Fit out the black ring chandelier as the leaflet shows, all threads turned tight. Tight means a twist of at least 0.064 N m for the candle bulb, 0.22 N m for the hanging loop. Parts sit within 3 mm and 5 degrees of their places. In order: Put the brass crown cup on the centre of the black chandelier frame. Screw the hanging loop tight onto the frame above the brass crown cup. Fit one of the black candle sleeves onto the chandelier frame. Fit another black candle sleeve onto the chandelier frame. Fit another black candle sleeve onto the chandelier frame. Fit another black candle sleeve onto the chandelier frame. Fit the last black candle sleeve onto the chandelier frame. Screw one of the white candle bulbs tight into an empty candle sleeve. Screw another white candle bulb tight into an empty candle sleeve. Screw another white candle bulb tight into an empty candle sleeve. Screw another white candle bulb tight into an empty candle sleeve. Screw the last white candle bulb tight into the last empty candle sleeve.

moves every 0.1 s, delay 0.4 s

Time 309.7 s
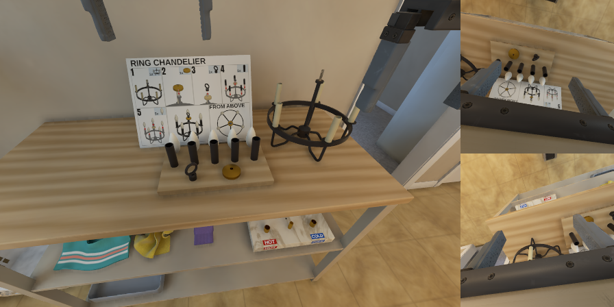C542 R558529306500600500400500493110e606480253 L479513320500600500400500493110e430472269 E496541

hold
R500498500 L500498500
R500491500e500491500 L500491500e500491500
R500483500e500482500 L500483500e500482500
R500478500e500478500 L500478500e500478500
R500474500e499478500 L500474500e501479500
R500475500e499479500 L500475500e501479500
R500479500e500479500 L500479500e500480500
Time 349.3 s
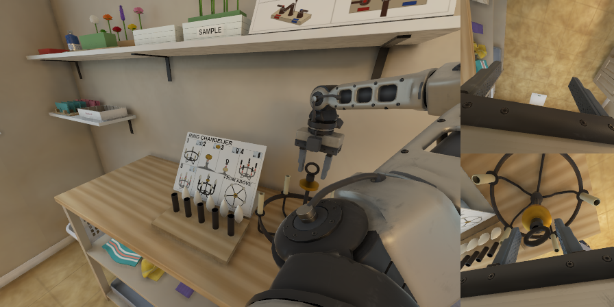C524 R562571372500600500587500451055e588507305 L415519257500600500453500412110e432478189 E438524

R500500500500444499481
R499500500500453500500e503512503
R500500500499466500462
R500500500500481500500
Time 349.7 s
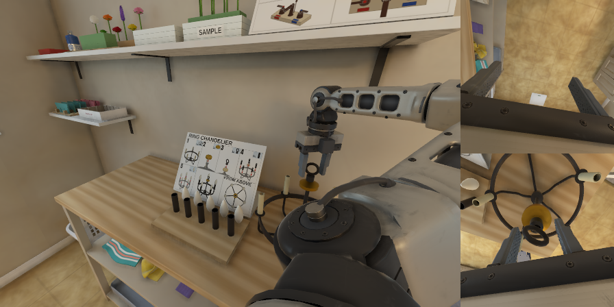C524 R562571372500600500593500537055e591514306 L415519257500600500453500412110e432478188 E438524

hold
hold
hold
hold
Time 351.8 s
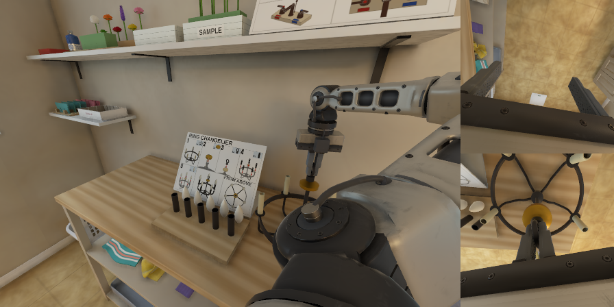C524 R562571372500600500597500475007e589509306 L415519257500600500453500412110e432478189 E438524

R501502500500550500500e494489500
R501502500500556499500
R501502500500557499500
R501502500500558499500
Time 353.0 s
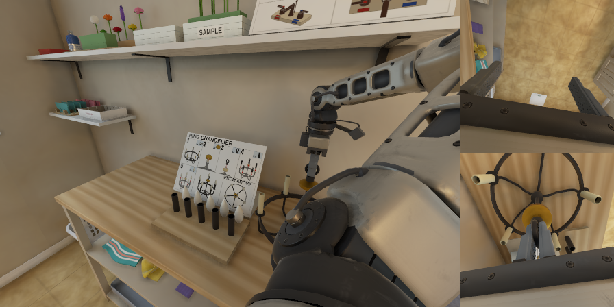C524 R562571372500600500450500413007e578494306 L415519257500600500453500412110e432478189 E438524

hold
R501501500
hold
R499500500500497499519
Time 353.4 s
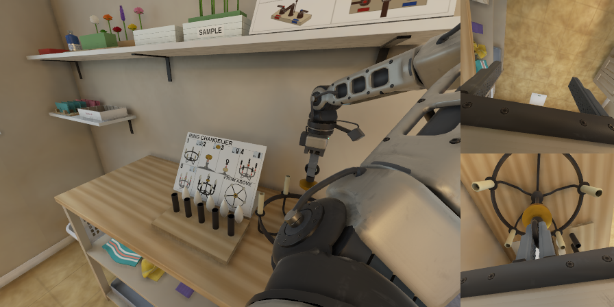C524 R562571372500600500448500414012e578494306 L415519257500600500453500412110e432478189 E438524

R499500500500486500500
R500500500500473500500
R500500500500459500500e513515498
R500500500500447500500
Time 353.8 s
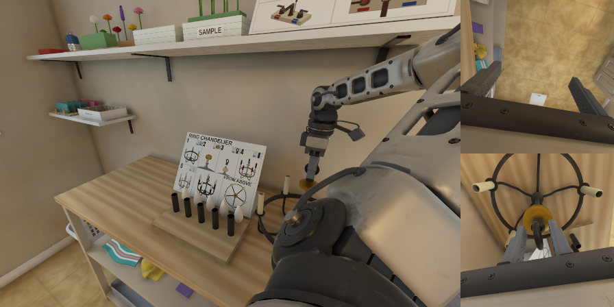C524 R562571372500600499450500414055e578494306 L415519257500600500453500412110e432478189 E438524

R500500500500443501500
R500500500500443501500
R500500500500443500500
R500500500500442500500e510519501
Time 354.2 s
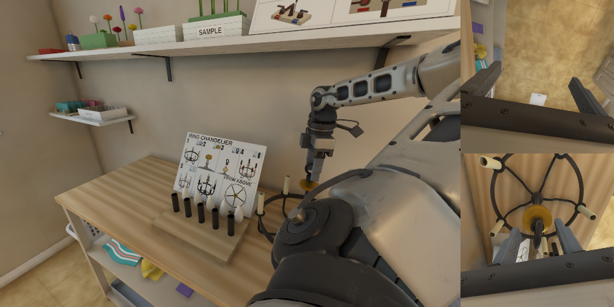C524 R562571372500600500507499400055e583500306 L415519257500600500453500412110e432478189 E438524

R500500500500442500500
R500501500500443500500
R500501500500443500500
R500500500500442500500
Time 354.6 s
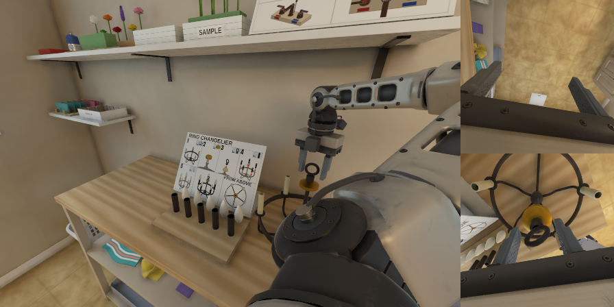C524 R562571372500600499582500442055e588507306 L415519257500600500453500412110e432478189 E438524

R500500500500442500500e506516501
R500500500500444500481
R500500500500453500500
R500500500500466500460
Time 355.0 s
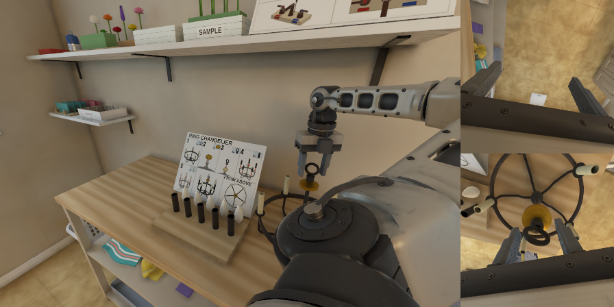C524 R562571372500600500596500526055e590513306 L415519257500600500453500412110e432478189 E438524

R500500500499481500464
hold
hold
hold
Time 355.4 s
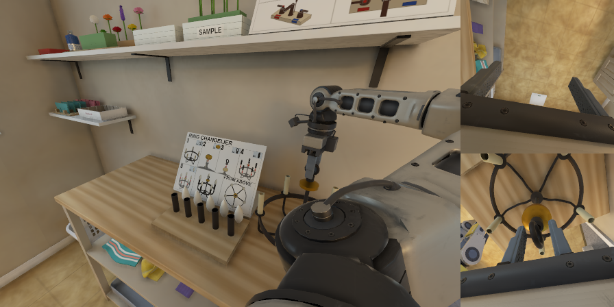C524 R562571372500600500556500583014e592517306 L415519257500600500453500412110e432478189 E438524

hold
R500501500500514500500
R500501500500529500500e499497500
R500501500500543500500
R500501500500553500500
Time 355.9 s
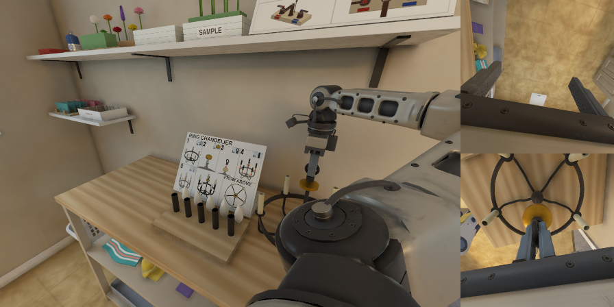C524 R562571372500600500551500586007e592518307 L415519257500600500453500412110e432478189 E438524

R501501500500557500500
R501501501500558500500e495488500
R501501501500558499500
R501501501500558499500
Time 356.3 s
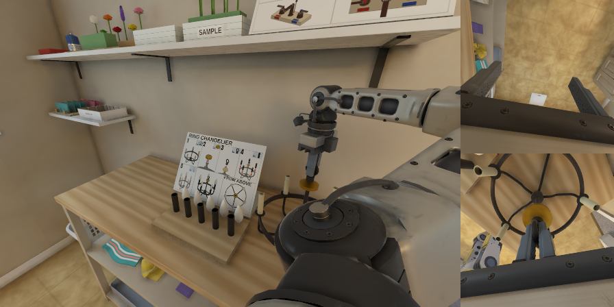C524 R562571372500600500591500541007e591514306 L415519257500600500453500412110e432478189 E438524

R501501501500558499500e493486499
R501501500500557499500
R501501500500557499500
R501501500500558499500
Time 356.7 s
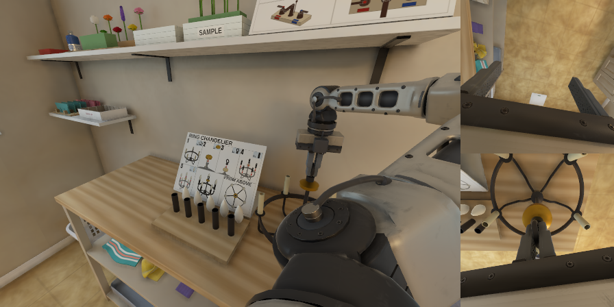C524 R562571372500600500589500455007e588508306 L415519257500600500453500412110e432478189 E438524

R502501500500558499500e489484501
R502501500500556499500
R502501500500547499500
R502501500499535499500
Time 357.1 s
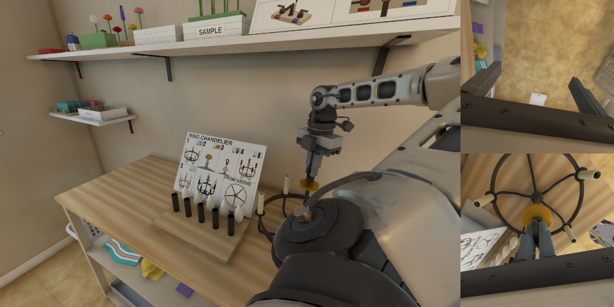C524 R562571372500600500522500402007e584500305 L415519257500600500453500412110e432478189 E438524

R501501500499519499500
hold
hold
R502501500500500499529
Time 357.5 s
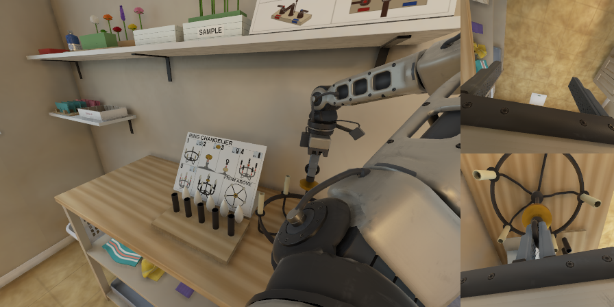C524 R562571372500600500453500412007e579494306 L415519257500600500453500412110e432478189 E438524

hold
hold
hold
hold
hold
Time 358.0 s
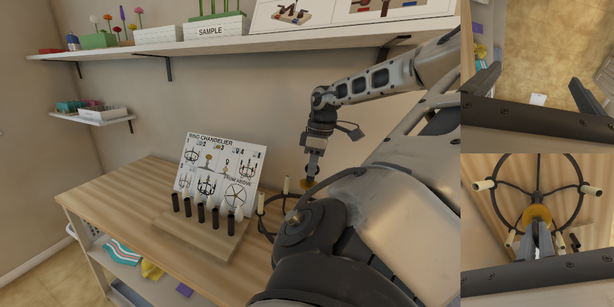C524 R562571372500600500448500414007e579494306 L415519257500600500453500412110e432478189 E438524

R500501500
hold
R499500500500498500519
R500500500500487500500
R500500500500473500500e510511499
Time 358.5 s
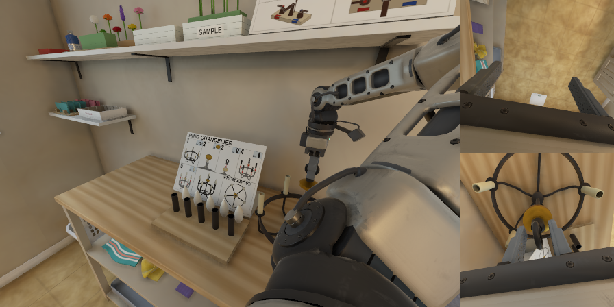C524 R562571372500600500448500414036e578494306 L415519257500600500453500412110e432478188 E438524

R500500500499458501500
R500500500499447501500
R500500500500443500500
R499500500500443500500e511518500
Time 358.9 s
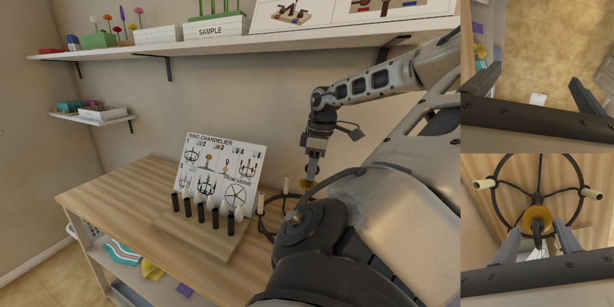C524 R562571372501600500461500408055e580496305 L415519257500600500453500412110e432478189 E438524

R500500500500443500500
R500500500500442500500
R500500500500442500500
R500500500500442500500e508517501
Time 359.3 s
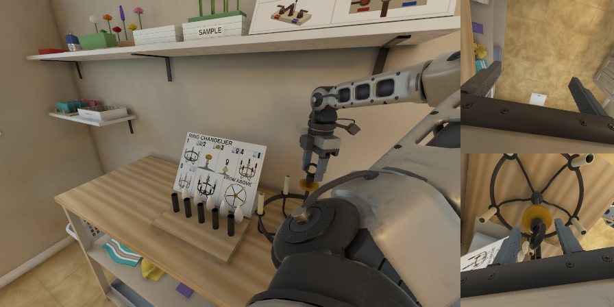C524 R562572372500600499539499408055e586504306 L415519257500600500453500412110e432478188 E438524

R500500500500443501500
R500500500500443501500
R500500500500442500500
R500500500500444500481e504513502
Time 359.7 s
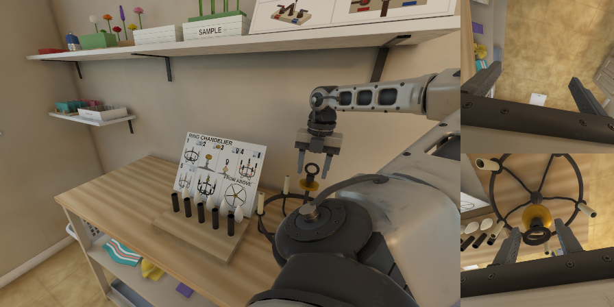C524 R562571372501600500596499472055e589511306 L415519257500600500453500412110e432478189 E438524

R500500500500453500500
R500500500500466500460
R500500500500481500464
hold
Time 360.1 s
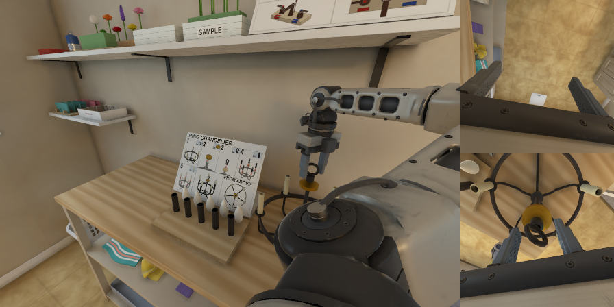C524 R562571372500600500583500556055e591516306 L415519257500600500453500412110e432478189 E438524

hold
hold
hold
R500501500500514500500
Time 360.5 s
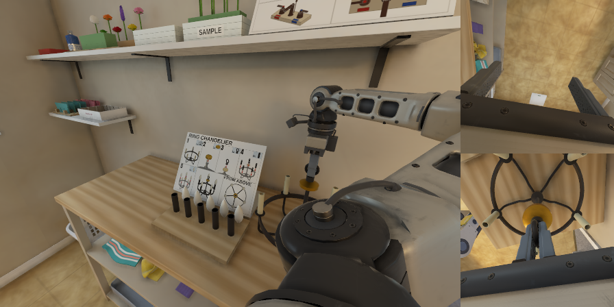C524 R562571372500600500551500586007e592518307 L415519257500600500453500412110e432478189 E438524

R500501500500529500500
R500501500500542500500e498494500
R500501500500553500500
R500501501500557500500
R501501501500558500500e495488499
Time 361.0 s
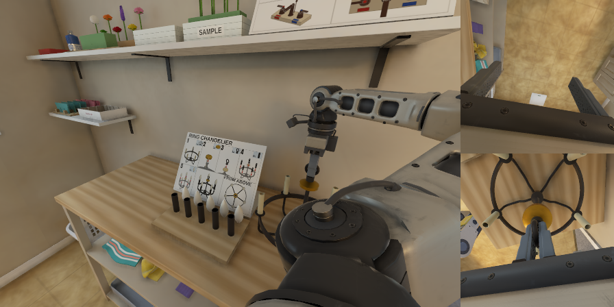C524 R562571372500600500563500577007e591516306 L415519257500600500453500412110e432478189 E438524

R501501501500558500500
R501501501500558499500
R501501501500558499500e493486500
R501501501500558500500
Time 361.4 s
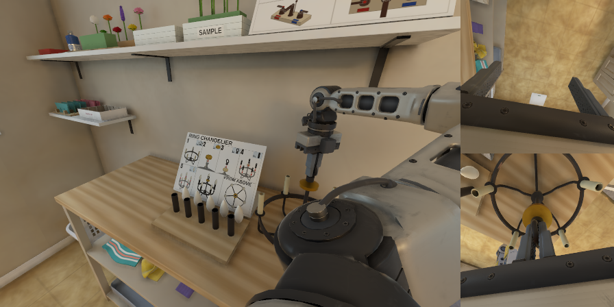C524 R562571372500600500600500509007e590512306 L415519257500600500453500412110e432478189 E438524

R501501501500558500500
R501501500500557500500
R502501500500557499500e489484501
R502501500499556500500
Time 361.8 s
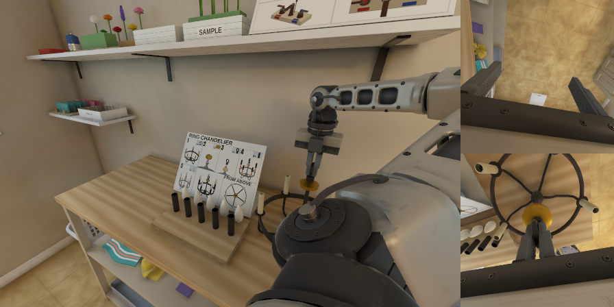C524 R562571372500600500570500428007e587505305 L415519257500600500453500412110e432478189 E438524

R502501500500547500500
R502501500500535499500
R502501500499519500500
R502501500499506500500
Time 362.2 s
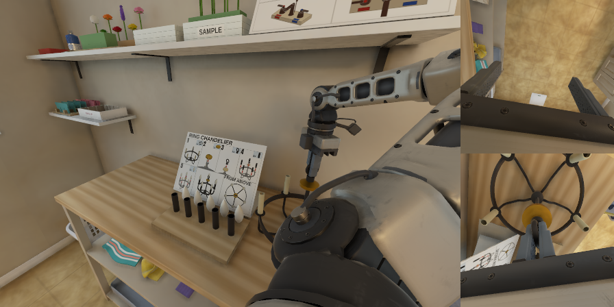C524 R562571372500600500490500401007e582498305 L415519257500600500453500412110e432478189 E438524

hold
hold
R501500500500500500500
hold
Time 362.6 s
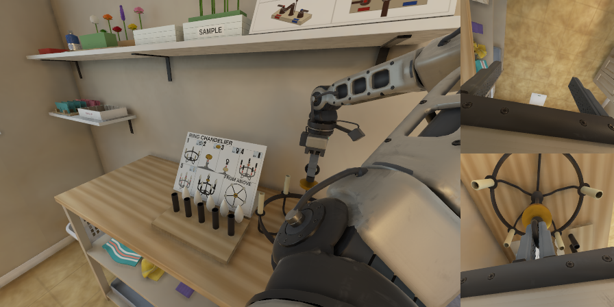C524 R562571372500600500449500414007e579494306 L415519257500600500453500412110e432478189 E438524

hold
hold
R500500500500500500500
hold
hold
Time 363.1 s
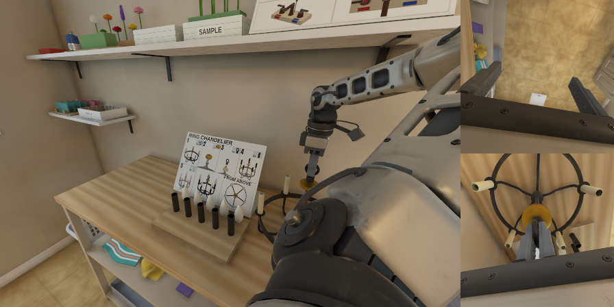C524 R562571372500600500448500415007e579494306 L415519257500600500453500412110e432478189 E438524

hold
R500500500500500500529
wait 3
R500500500500496500519
R501501500500484500500
R501501499500471500500
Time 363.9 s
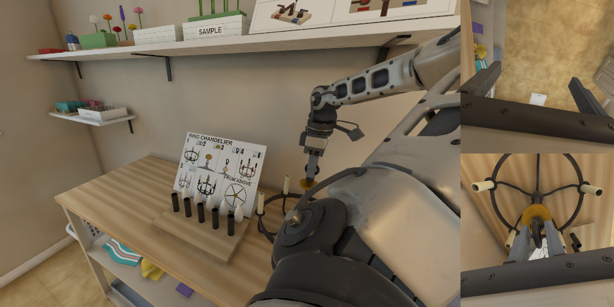C524 R562571372500600500447500415036e579494306 L415519257500600500453500412110e432478189 E438524

R501501500500457500500
R500500500500447500500e513518500
R500500500500443500500
R500500500500442500500
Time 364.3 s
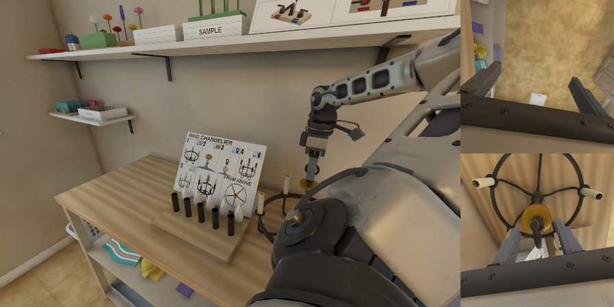C524 R562571372500600500463500407055e580496305 L415519257500600500453500412110e432478189 E438524

R500500500500442500500
R500500500500443500500e509517501
R500500500500443500500
R500500500500442500500
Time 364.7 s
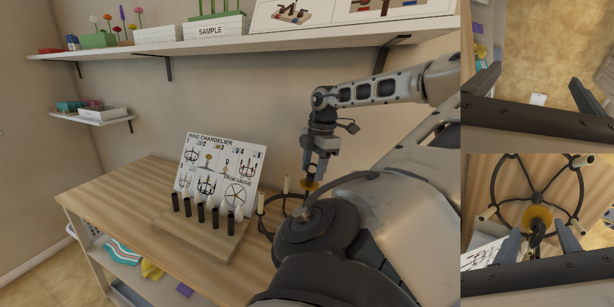C524 R562571372500600500541500409055e586503305 L415518257500600500453500412110e432478189 E438524

R500500500500442500500e506516503
R500500500500442500500
R500500500500443500500
R500500500500445500481
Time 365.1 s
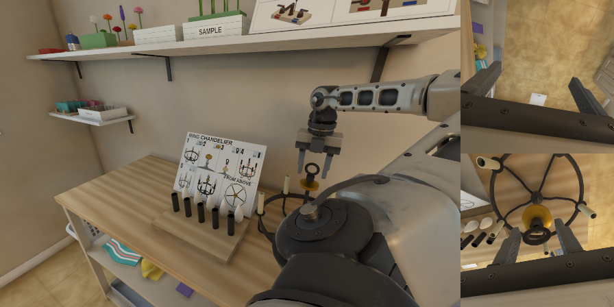C524 R562571372500600500597500474055e589510306 L415518257500600500453500412110e432478189 E438524

R500500500500454500500
R500501500500467500462e503510501
R500501500500483500500
hold
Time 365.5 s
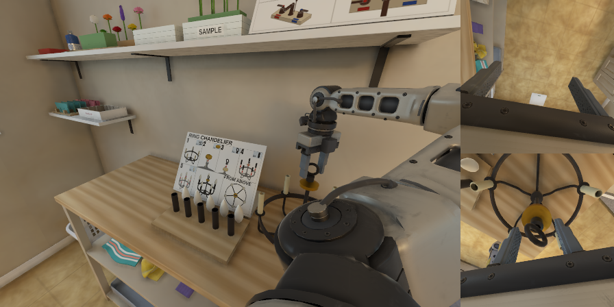C524 R562571372500600500582500558053e591516306 L415518257500600500453500412110e432478189 E438524

hold
hold
hold
R500501500500514500500
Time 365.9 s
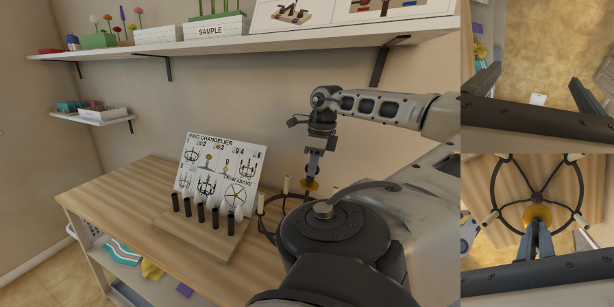C524 R562571372500600500551500586007e592519307 L415519257500600500453500412110e432478189 E438524

R500501500500529500500
R500501500500543500500
R500501500500553500500
R500501500500557500500e496489499
R501501500500558500500
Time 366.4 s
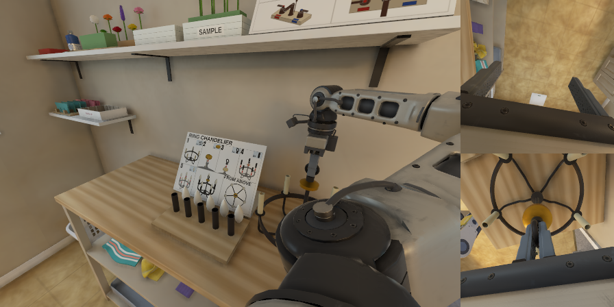C524 R562571372500600500563500578007e592517306 L415519257500600500453500412110e432478189 E438524

R501501501500558500500
R501501501500558500500e494487500
R501501501500558500500
R501501500500558500500
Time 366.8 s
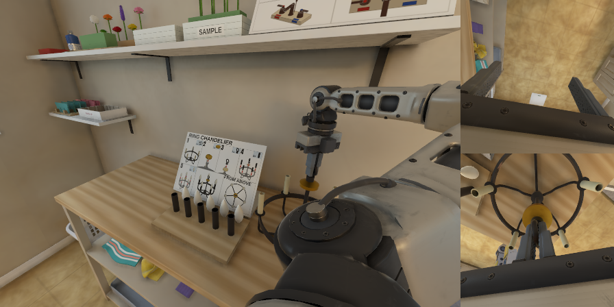C524 R562571372500600500600500509007e590511306 L415518257500600500453500412110e432478189 E438524

R501502500500558500500
R501502500500558499500e490485501
R501502500499558500500
R501502500499556500500
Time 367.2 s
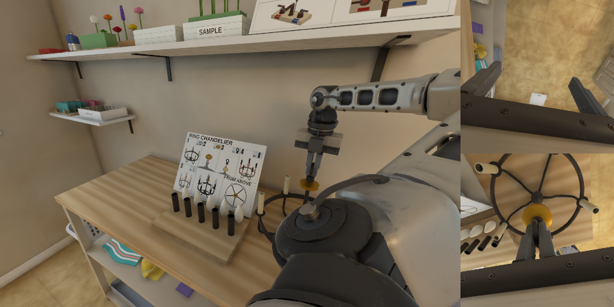C524 R562571372500600500570500428007e586505305 L415519257500600500453500412110e432478189 E438524

R502501500500546500500
R502501500500535500500
R501501500499519500500e496496501
R501501500499506500500
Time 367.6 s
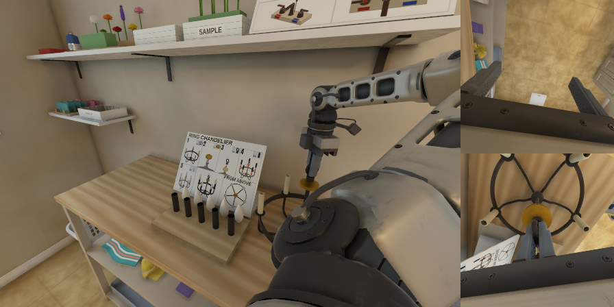C524 R562571372500600500489500401007e581497306 L415518257500600500453500412110e432478189 E438524

hold
hold
R502501499500500500529
hold
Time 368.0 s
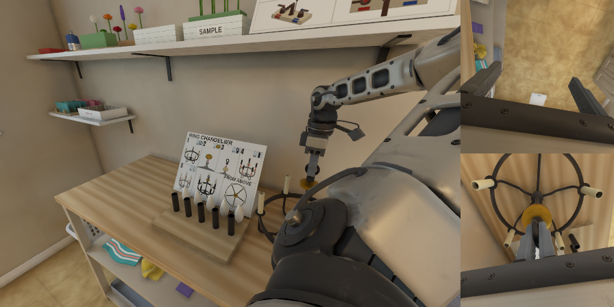C524 R562571372500600500449500414007e579494306 L415518257500600500453500412110e432478189 E438524

R500501500
hold
R499500500500497500519
R500500500500486500500
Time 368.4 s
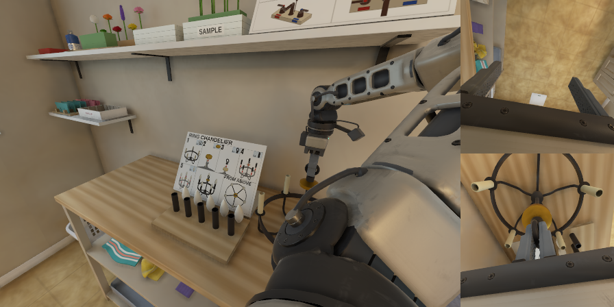C524 R562571372500600500448500415035e579494305 L415518257500600500453500412110e432478189 E438524

R500500500500473500500
R500500500500458500500
R500500500500447500500e513517500
R500500500500443500500
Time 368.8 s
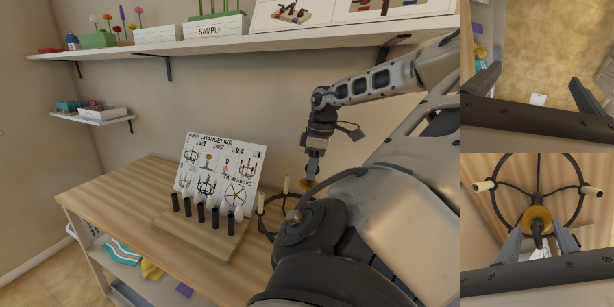C524 R562571372500600500452500412055e580495305 L415518257500600500453500412110e432478189 E438524

R500500500500443500500
R500500500500443500500e510518501
R500500500500442500500
R500500501500442500500
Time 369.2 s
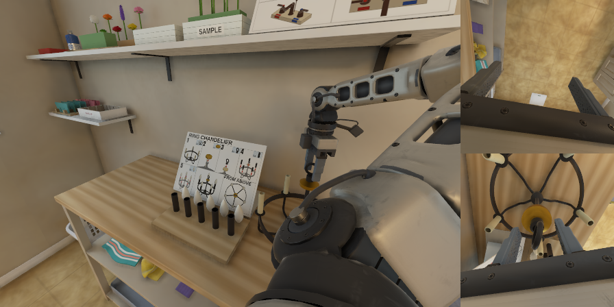C524 R562571372500600500518500402055e585502305 L415518257500600500453500412110e432478189 E438524

R500500500500443500500e507516502
R500500500500443500500
R500500500500442500500
R500500500500442500500
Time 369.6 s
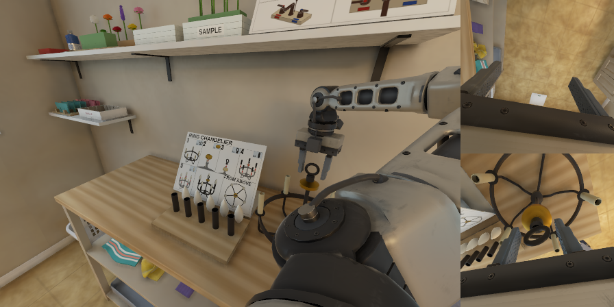C524 R562571372500600500588500452055e588509306 L415518257500600500453500412110e432478189 E438524

R500500500500444500481e504514502
R500501500500453500500
R500500500500466500460
R500500500500482500464
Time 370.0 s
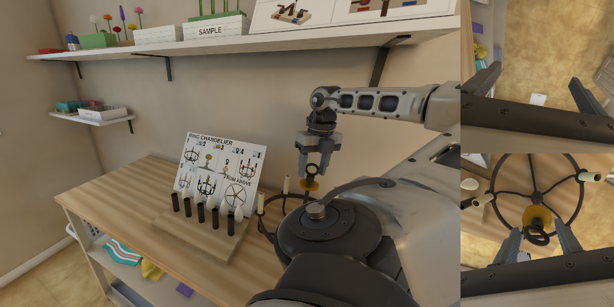C524 R562571372500600500593500537055e591515306 L415519257500600500453500412110e432478189 E438524

R500501500500494500500
hold
hold
hold
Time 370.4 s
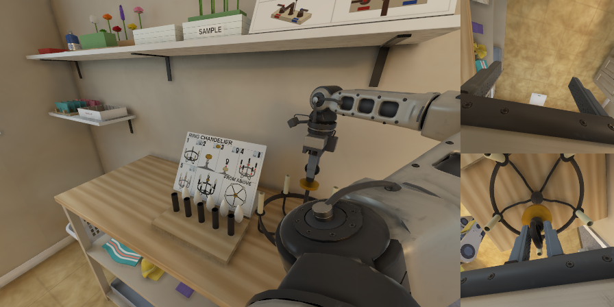C524 R562571372500600500553500584008e592518307 L415518257500600500453500412110e432478189 E438524

R500501500500514500500
R500501500500529500500
R500501500500543500500e498493500
R500501500500553500500
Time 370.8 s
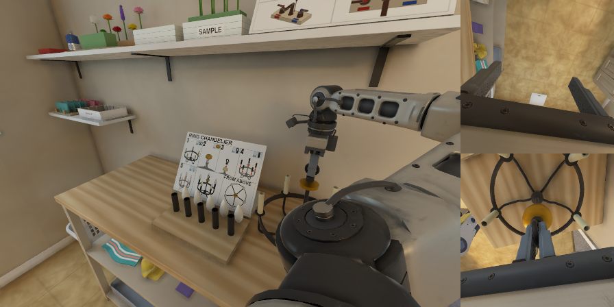C524 R562571372500600500551500586007e592518307 L415518257500600500453500412110e432478189 E438524

R500501500500557500500
R501501501500558500500
R501501501500558500500e495489499
R501501501500558500500
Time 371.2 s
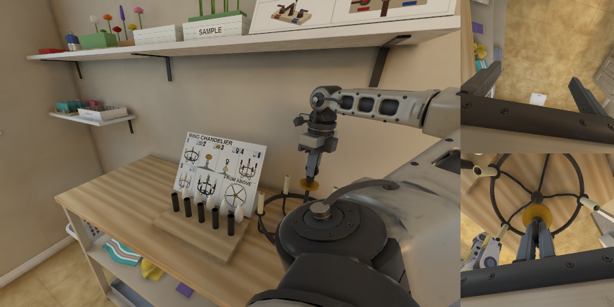C524 R562571372500600500591500541007e591515306 L415519257500600500453500412110e432478189 E438524

R501501501500558500500
R501501501500558499500e493485500
R501501500500558499500
R501501500500558500500
